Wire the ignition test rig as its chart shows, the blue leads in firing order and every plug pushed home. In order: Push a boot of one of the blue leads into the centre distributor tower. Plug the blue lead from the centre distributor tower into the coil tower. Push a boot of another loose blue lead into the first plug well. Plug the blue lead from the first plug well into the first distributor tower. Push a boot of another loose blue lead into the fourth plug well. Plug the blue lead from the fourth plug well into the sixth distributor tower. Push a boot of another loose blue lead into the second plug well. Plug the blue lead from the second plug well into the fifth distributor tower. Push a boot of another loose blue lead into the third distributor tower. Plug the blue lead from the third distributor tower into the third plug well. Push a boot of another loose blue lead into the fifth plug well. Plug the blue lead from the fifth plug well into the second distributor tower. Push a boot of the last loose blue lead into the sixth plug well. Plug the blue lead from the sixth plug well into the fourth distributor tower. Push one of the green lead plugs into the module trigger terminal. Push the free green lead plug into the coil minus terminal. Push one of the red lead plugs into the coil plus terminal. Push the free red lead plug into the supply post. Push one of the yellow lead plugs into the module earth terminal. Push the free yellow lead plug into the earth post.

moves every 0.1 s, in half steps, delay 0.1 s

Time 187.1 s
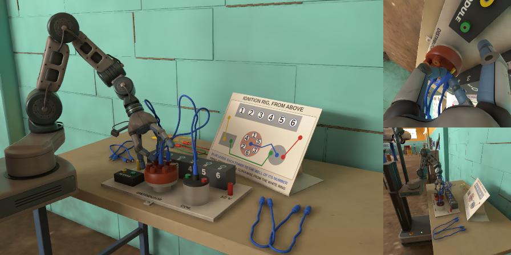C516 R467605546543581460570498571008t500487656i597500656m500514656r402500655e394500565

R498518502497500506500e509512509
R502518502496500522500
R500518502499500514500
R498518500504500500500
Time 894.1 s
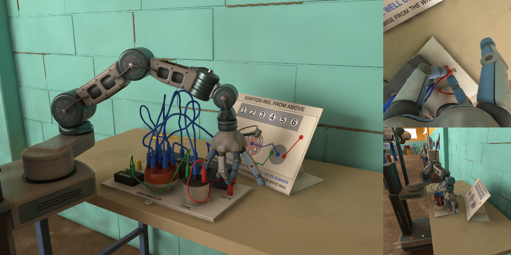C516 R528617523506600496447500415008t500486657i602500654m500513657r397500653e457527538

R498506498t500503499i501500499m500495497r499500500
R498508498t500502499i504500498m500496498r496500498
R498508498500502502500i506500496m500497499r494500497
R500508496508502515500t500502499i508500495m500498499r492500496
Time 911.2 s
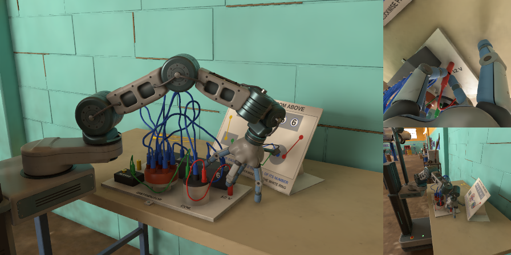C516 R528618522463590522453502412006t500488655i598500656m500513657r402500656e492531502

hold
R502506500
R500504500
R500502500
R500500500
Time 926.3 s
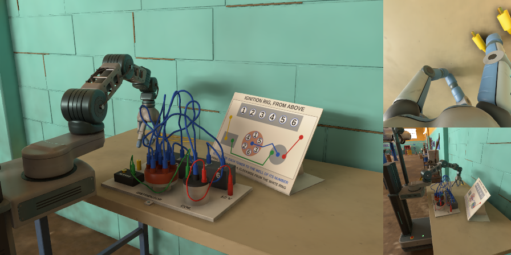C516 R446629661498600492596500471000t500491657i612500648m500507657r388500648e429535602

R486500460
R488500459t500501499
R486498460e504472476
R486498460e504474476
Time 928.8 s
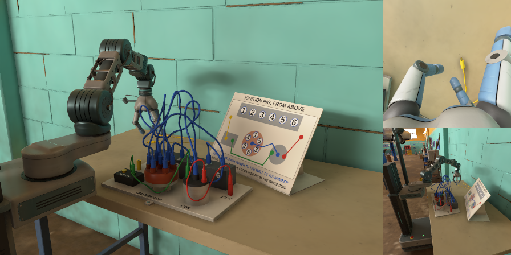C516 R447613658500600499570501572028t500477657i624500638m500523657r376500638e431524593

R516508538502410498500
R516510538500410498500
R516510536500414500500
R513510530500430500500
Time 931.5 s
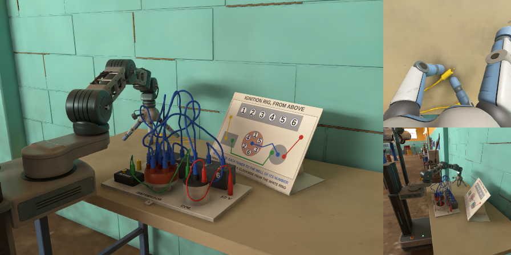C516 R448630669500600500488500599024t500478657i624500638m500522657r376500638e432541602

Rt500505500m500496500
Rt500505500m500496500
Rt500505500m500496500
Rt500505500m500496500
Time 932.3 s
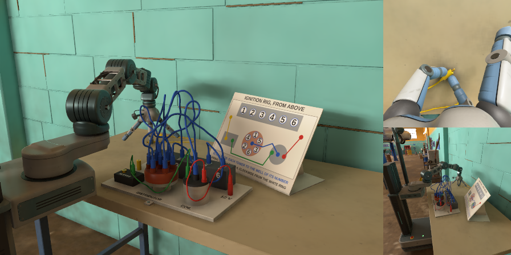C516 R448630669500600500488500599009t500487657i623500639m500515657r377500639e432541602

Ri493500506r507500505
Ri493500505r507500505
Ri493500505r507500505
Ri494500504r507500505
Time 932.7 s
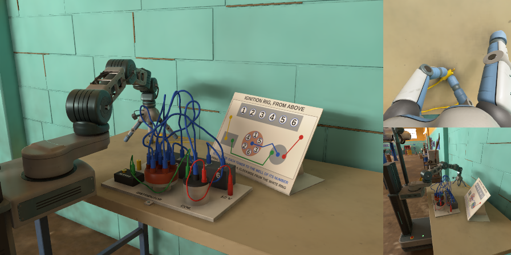C516 R448630669500600500488500599008t500488657i615500646m500515657r385500646e432541602

R500498498i493500505r507500505
R500492498i493500504r507500505
R498478498r506500504
R496464496
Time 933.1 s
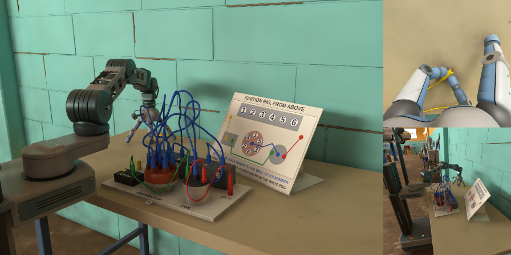C516 R448629669500600500488500599008t500488657i607500651m500515657r393500651e432540602

R492450485i496500502r501500500e500466482
R485436474498502500500e497452470
R475436455500506500500
R463452432500514500500r502500501
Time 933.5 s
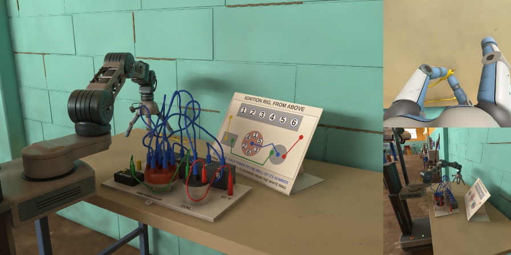C516 R446617665500600500489500599008t500488657i603500653m500515657r396500652e431529595

R457468413498520500500
R454478405498522502500
R452482402498522502500
R452484402498522502500
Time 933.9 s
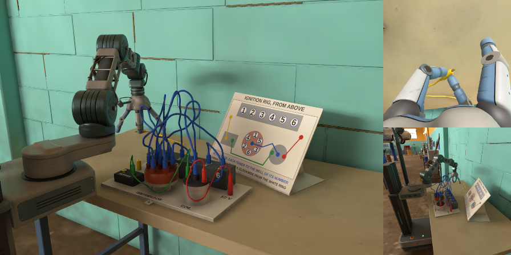C516 R436611646501600501503499600008t500488657i602500653m500515657r397500653e428513579

R454486403498524502500
R458486403498526502500
R464488402498530500500
R472490401498534500500
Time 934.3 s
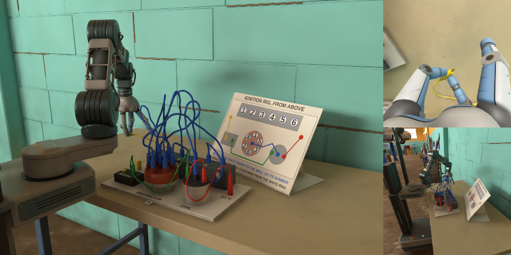C516 R427608626500600501521499598008t500488657i602500653m500515657r397500653e425503563

R480494401498538502500
R488496402498542502500
R494498403498544502500
R500500405500546500500
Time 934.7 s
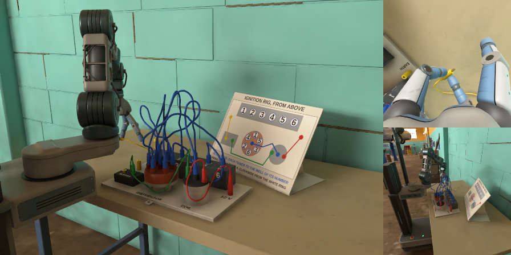C516 R423607605500600500548499588008t500488657i602500653m500515657r397500653e426497545

R509504410500542502500e518492421
R522508420500538502500e526496428
R537510434500528504500e526500444
R549514455502518504500e524502462
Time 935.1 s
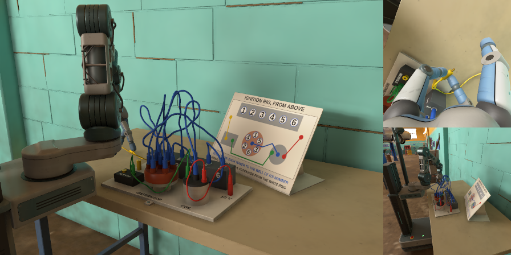C516 R426608587500600501572499570008t500488657i602500653m500515657r397500653e430496530

R555518474502508504500e522504480
R558518484502502504500
R560518488504500504500
R560518488504500502500
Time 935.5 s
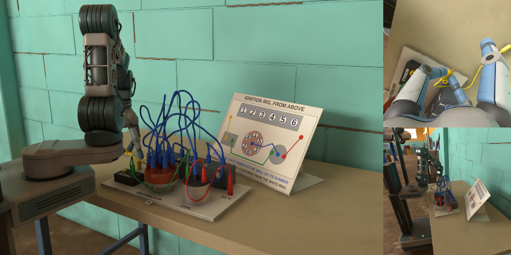C516 R438611581497600503576501565008t500488657i602500653m500515657r397500653e435497527

R547520489
R531522495502500500500
R514518497
R506508499
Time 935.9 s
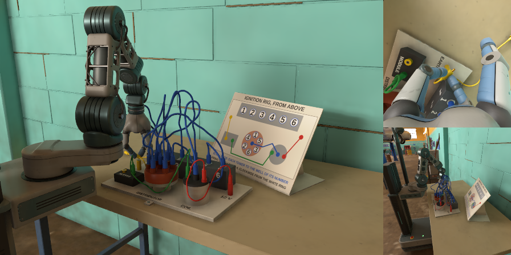C516 R446616579495600505576500565008t500488657i602500653m500515657r397500653e438498529

hold
hold
hold
hold
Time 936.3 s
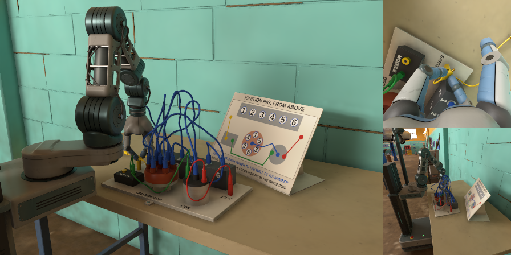C516 R447616579496600505576500565008t500488657i602500653m500515657r397500653e438498529

hold
hold
hold
hold
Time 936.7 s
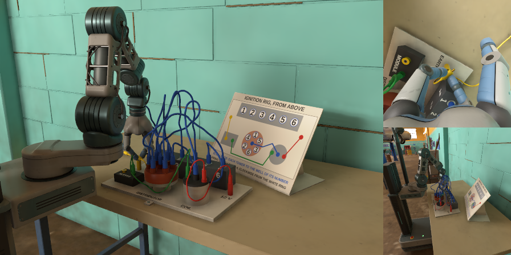C516 R447616579496600505576500565008t500488657i602500653m500515657r397500653e438498529

hold
hold
hold
hold
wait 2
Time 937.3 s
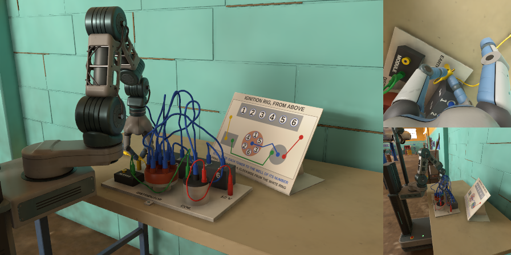C516 R447616579496600505576500565008t500488657i602500653m500515657r397500653e438498529

R498504500t500503499i501500499m500495498r499500499
R498508500502500500500t500502499i504500498m500496498r496500498
R496510500t500501500i507500496m500497499r494500496
R496508500498500500500i508500495m500498499r492500495
R496508502489500493500i508500495m500499499r492500495
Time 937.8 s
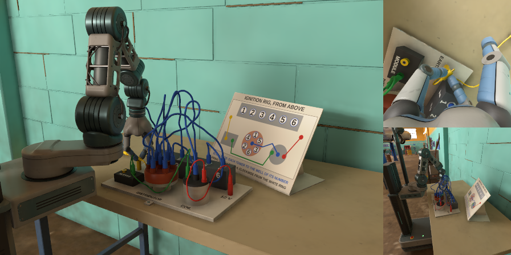C516 R446617579496600506576499565007t500488657i606500651m500514657r393500651e438498530

R496508502483500486500i507500495r493500495
R496508500496500496500i506500496m500499500r494500496
R500506498511500511500i505500496m500499500r495500496
R503504494513500511500t500501500i504500497r496500497
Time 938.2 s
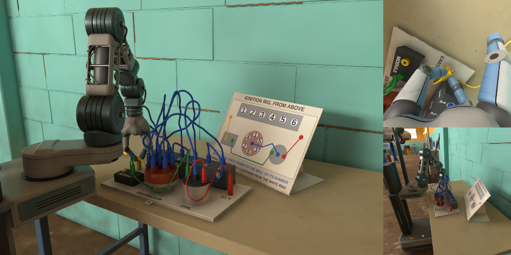C516 R446618580499600502576499565010t500487657i614500646m500516657r385500646e437498532

Ri503500498r497500498
Ri503500498r498500498
R500500502t500501499r498500499
Rt500502499m500496499
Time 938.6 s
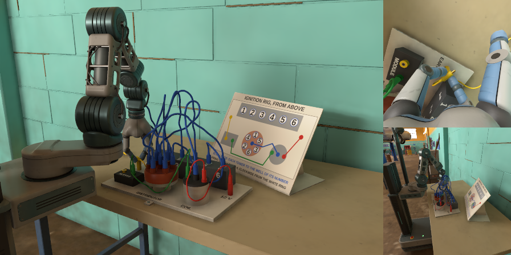C516 R446618579496600506576499565010t500487658i619500643m500516657r382500643e438498530

Rt500505497i498500501m500492497r501500501
Rt500509495i493500505m500487494r505500504
R498498504i493500505m500487493r506500505
R493496507i493500505m500487493r507500505
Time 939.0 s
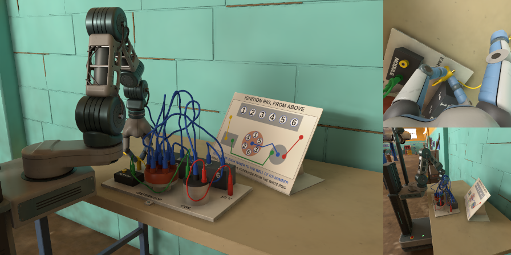C516 R446618579496600506576499565008t500488657i615500645m500515657r383500644e438498531

R491496511i493500505r507500505
R489500513i493500505
R489500513i493500504r506500504
R489502513i493500504r505500503
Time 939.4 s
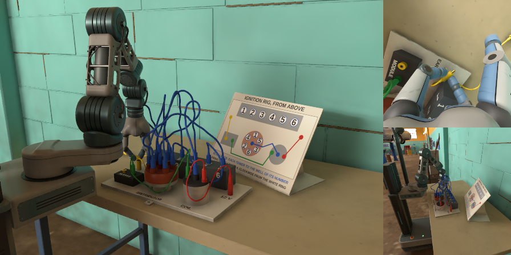C516 R444618582496600506576499565008t500488657i608500651m500515657r390500650e437498532

R491504511i493500504
R493508509i493500503r503500502
R495512506r503500502
R498514502
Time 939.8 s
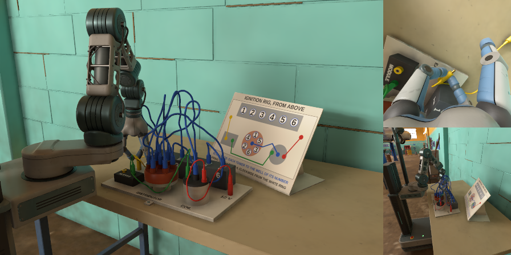C516 R442619584496600506576499565008t500488657i599500655m500515657r395500653e437499535

R502516498i499500501r501500500
R504516496
R507514493
R507512491t500508496r503500501
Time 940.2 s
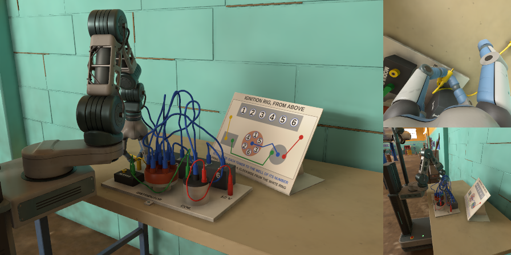C516 R442622584496600506576499565007t500488657i598500656m500514657r397500653e438500538

Rr504500502
R502502496r505500502
hold
hold
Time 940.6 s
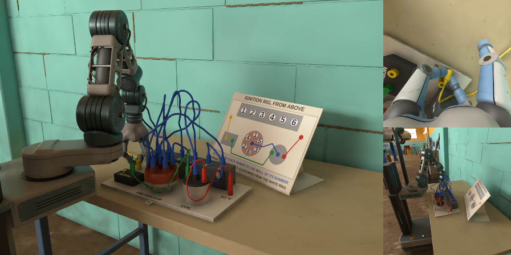C516 R443624583496600506576499565007t500488656i598500656m500515657r401500655e438500538

R498488504496500500500t500509495m500485492r501500501
R491474507490500495500t500510495m500484492
R486456503478500482500
R481446492467500472500m500484491
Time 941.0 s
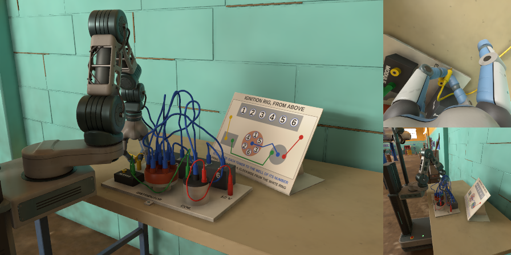C516 R442620583499600501576501565007t500488656i598500656m500515657r402500656e435499538

R477450467465500470500
R480460444467500470500
R485472428471500473500
R490482427472500475500
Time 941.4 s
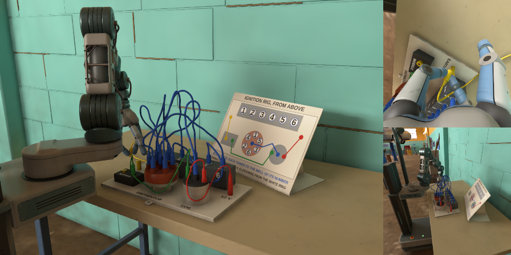C516 R439610574519596478576500565007t500488657i598500656m500514657r402500656e428497538

R493492431474500479500e486508503
R496500439478500482500e487512507
R500508444481500486500e485514510
R498514458485500488500e485514512
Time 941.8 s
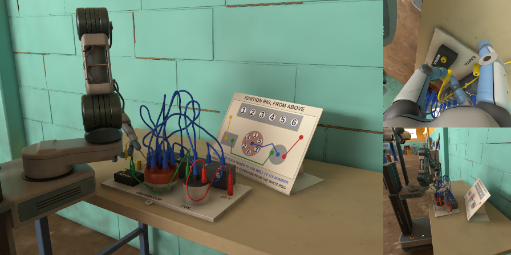C516 R438609560533587462576500565007t500488657i598500656m500514657r402500656e424499539

R499520474491500493500
R499520488
R500514498
hold
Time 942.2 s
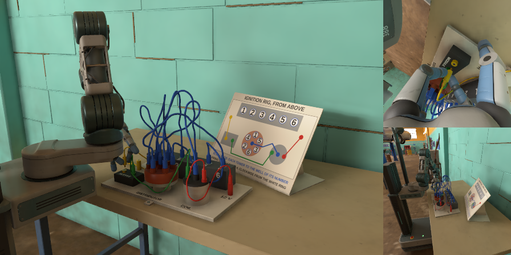C516 R438612555536583458576500565007t500488657i598500656m500514657r402500656e422501542

R500500500
hold
hold
hold
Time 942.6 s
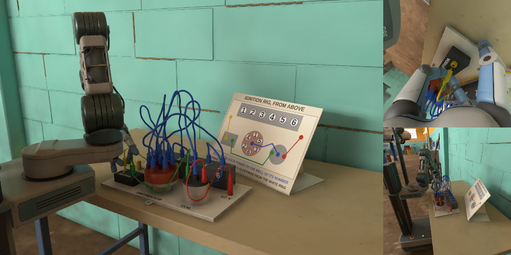C516 R438613555536583458576500565007t500488657i598500656m500514657r402500656e422501542

R496502502
R493506505
R493508505
R496508504
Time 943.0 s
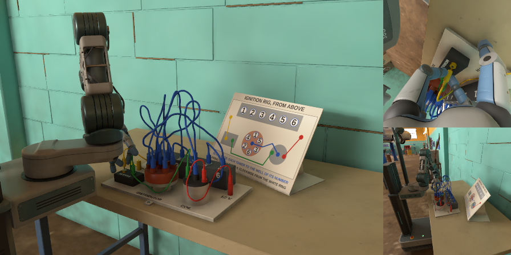C516 R437614556536583458576500565007t500488657i598500656m500514657r402500656e422501544

R498508502
R500506500
R500504500
hold
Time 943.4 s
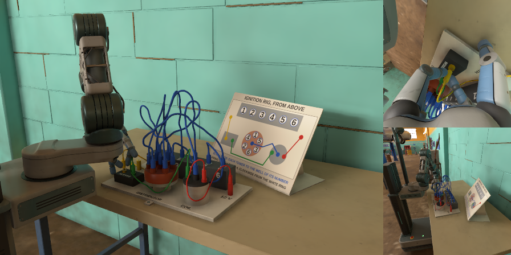C516 R436615556536583458576500565007t500488657i598500656m500514657r402500656e421502545

hold
R500506500t500512494i501500499m500481489r499500499
R500510500t500519488i502500499m500471480r498500499
R500514500t500521486i501500499m500468477r499500499
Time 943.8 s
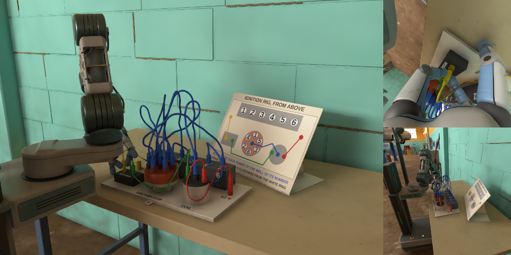C516 R436616556536583457576500565006t500489656i598500656m500514657r402500656e421502545

R500516500
R500518500t500520487i499500500m500468477r501500500
R500518502
R500514500
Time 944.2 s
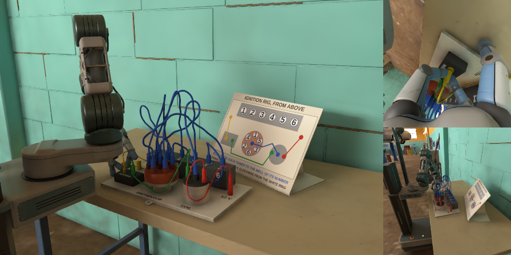C516 R436617556536584458576500565006t500489656i597500655m500514657r402500655e421502546

hold
hold
R500506502
R500498502t500515491m500475484
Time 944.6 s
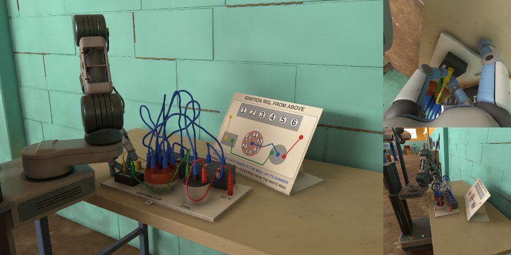C516 R436617556535584458576500565006t500489656i598500655m500514657r402500655e421502546

R500496500504500504500t500505497m500491495
R500494498511500509500t500499500m500501500
R500494498509500507500t500497500m500503500
R500494502504500502500t500496500m500505500
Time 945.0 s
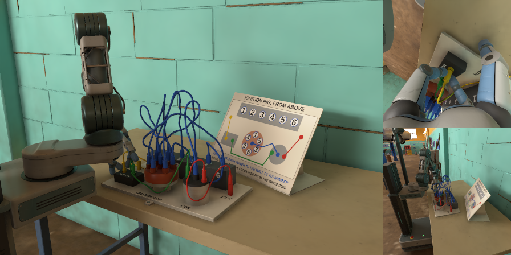C516 R436617556532587463576500565011t500487656i598500655m500517657r402500655e423501541

R493486507t500492500i512500494m500506499r488500493e502502484
R489476511t500493501i518500490m500505500r485500492
R484464516502500502500i515500491r481500488
R483456532506502505500t500498501i514500490m500501501r485500490
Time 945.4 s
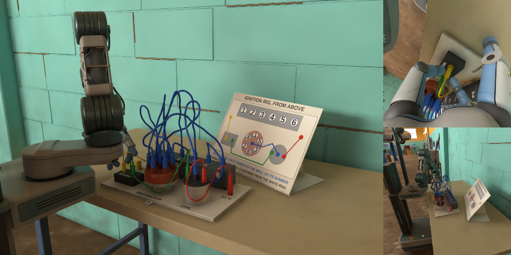C516 R435613557532588464576500565023t500480657i610500649m500522657r392500650e424500538

R485452551515510512500t500499501i511500491r489500491
R487456567524518519500i509500493r492500494
R491472584526526519500t500499500i506500495r495500496
R492490596526530517500
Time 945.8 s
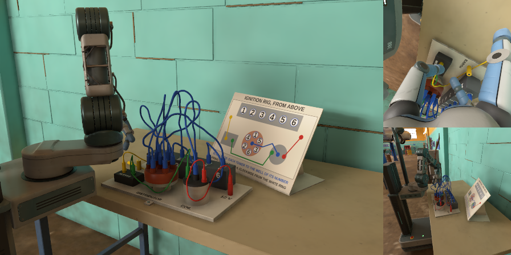C516 R431603572518595475583499556025t500478658i623500639m500522658r377500639e428498532

R496508596527532515500
R503522587525532513500
R513538570523528510500
R518550554523522508500
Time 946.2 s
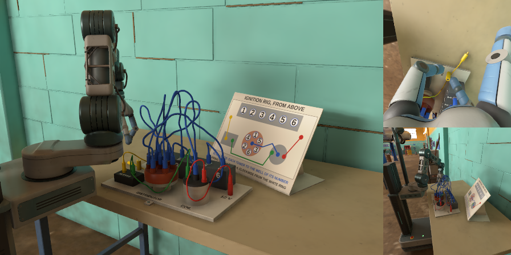C516 R431607591505599489594500535025t500478657i624500638m500522658r376500638e431501540

R520546536521516508500
R516536524515510506500
R509520511508506503500
R502508502
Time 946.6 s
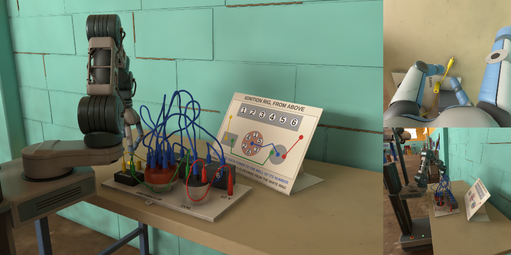C516 R434615597500600499596500527025t500478657i624500638m500522658r376500638e433503543

R500502498502500500500
hold
R500500500
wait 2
R502510502
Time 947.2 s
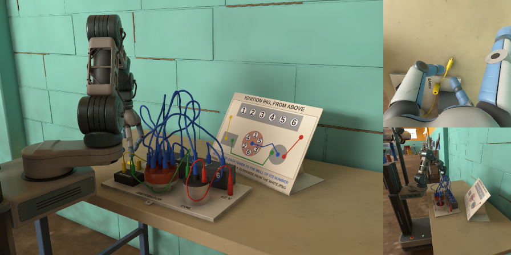C516 R434615597500600500596500527025t500478657i624500638m500522658r376500638e433503542

R502524504
R503540508
R503548508
R503546506
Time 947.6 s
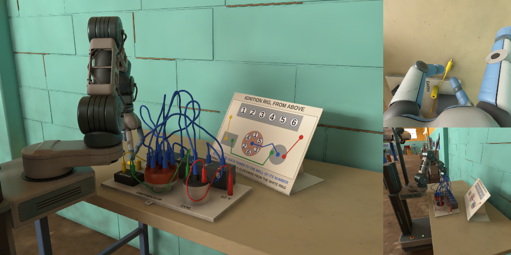C516 R435621598500600500596500527025t500478657i624500638m500522658r376500638e434506548

R502538504
R500528502
R500520500
R500510498
